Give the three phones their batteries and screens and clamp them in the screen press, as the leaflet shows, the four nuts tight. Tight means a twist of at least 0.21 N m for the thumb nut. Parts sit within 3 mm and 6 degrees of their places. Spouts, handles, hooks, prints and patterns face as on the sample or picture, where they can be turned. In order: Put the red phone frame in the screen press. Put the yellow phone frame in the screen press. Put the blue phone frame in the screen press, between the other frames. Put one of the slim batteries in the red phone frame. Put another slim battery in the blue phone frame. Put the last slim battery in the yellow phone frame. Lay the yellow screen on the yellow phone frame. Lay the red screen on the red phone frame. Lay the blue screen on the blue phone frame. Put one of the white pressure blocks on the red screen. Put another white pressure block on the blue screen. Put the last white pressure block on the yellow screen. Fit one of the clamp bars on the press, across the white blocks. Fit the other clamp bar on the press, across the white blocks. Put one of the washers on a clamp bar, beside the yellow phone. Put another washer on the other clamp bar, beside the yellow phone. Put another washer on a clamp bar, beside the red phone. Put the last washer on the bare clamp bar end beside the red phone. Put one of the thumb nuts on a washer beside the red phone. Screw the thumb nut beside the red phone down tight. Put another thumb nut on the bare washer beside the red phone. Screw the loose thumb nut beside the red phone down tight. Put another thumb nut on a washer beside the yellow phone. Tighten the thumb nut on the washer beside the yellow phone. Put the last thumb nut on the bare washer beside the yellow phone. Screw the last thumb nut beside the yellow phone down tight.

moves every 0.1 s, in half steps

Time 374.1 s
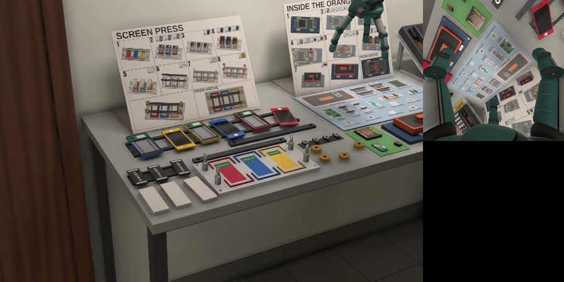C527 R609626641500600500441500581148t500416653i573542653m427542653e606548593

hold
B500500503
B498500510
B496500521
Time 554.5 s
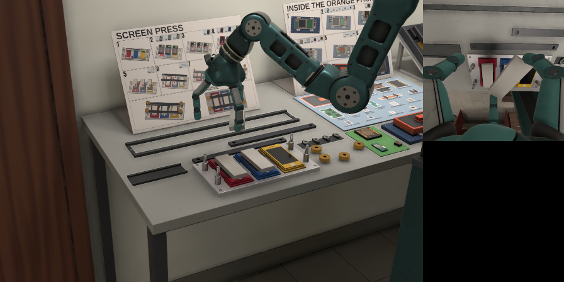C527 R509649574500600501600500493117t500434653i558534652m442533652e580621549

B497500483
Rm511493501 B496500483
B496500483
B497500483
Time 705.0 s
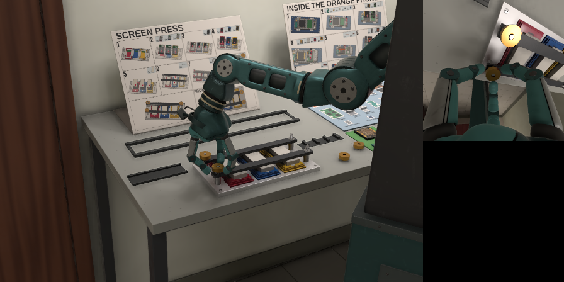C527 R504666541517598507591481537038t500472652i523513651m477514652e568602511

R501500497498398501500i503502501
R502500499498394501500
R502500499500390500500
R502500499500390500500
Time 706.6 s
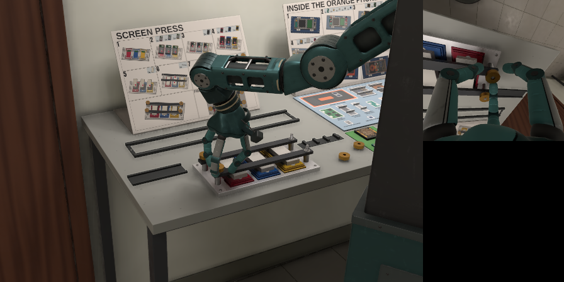C527 R506666539484598493405482473042t500470653i525514652m474515653e556591513

R494498513503394503500
R488498521504392505500t500501499m502499499
R483498529505388507500
R473498533505386507500m506497498
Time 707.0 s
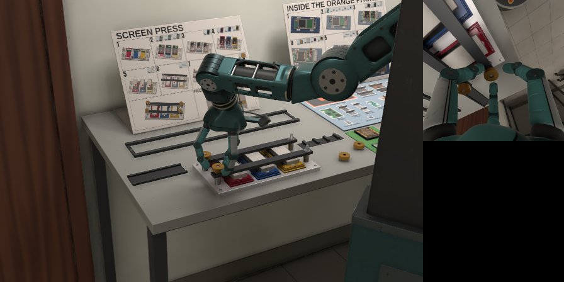C527 R505666541492598484452482414041t500472652i525514652m474515652e560596510

R493506509500388500500m502499500
R497500497501390502500
R502496493501394504500
R502496493501398502500
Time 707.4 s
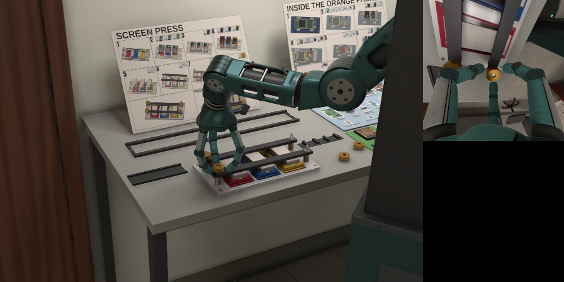C527 R505666541505598482527482405041t500471652i525514652m476514653e566601508

R499500498501402502500t500500501
R494502502500408500500
R497504503500426500500
R500500500500446500500
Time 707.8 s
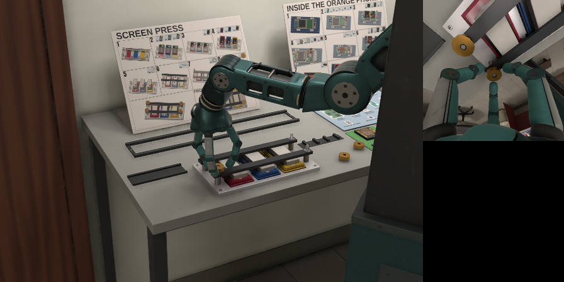C527 R504667542514598488576482437041t500471653i525514652m476514653e568603508

R504498499501470502500
hold
hold
hold
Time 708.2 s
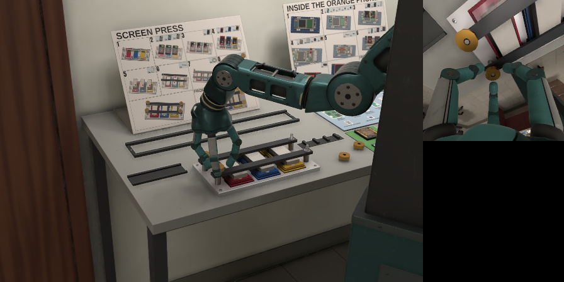C527 R504666541514598490581483444041t500471653i525514652m476514653e569603508

hold
hold
Rt500506500i496498500m505497500
R502500499499502498500
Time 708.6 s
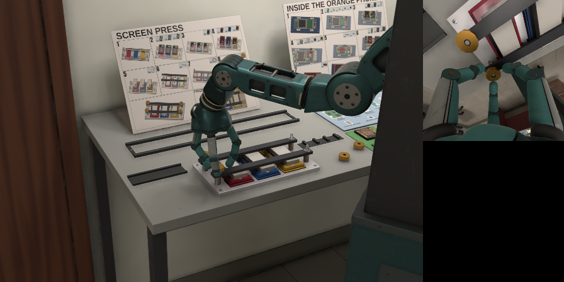C527 R504666541514598490581482444036t500474653i523514652m477513653e569603508

R500500500499504498500t500506500
R500500500500508500500t500505500i496498501m504497500
R500500500501522502500i496498501
R502500499500542500500t500502500i498499500m501499500
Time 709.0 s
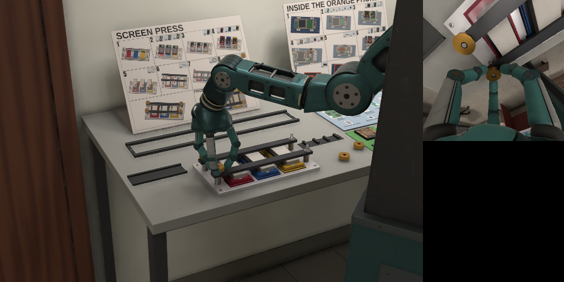C527 R504666541513598488574482435027t500479653i519511653m481511653e569603508

R503500501500564500500t500506497i495497496m507496496
R503500501500584500500t500510495i490494494m512493494
R504500501499594498500t500507497i494497497m508495496
R504498501499600498500t500508496i494497497m508495496
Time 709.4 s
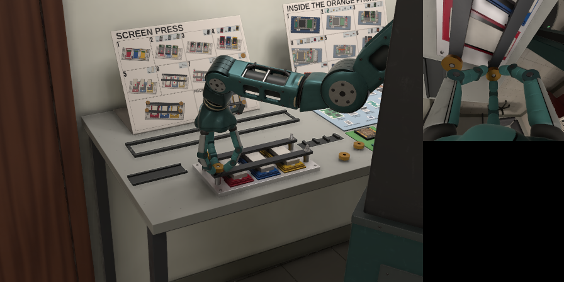C527 R504667541504598482523481404025t500479652i518510651m482510652e567602508

R504498501500604500500t500510495i491495495m512493494
R506498500502606499500t500512494i488493494m514492492
R506498498500608500500t500514493i485491492m517490490
R504498499499610498500t500516493i484490491m519489489
